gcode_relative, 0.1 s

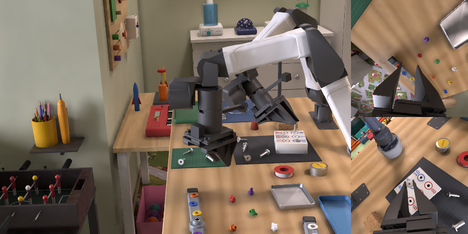R 203 -48 91, -60 35 -72, 56 83 -6, 16. L 425 270 104, 3 -2 -100, -70 72 -4, 36. Camera 428 1352 580, 9 -94 -32, -100 -8 -5

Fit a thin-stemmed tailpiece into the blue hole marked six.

T1 G91 G1 X0.1 Y-0.3 Z-2.0 A-1.0 B0.9 C-1.6 S6.3
T2 G91 G1 X0.0 Y0.0 Z0.0 A0.0 B0.0 C0.0 S35.2
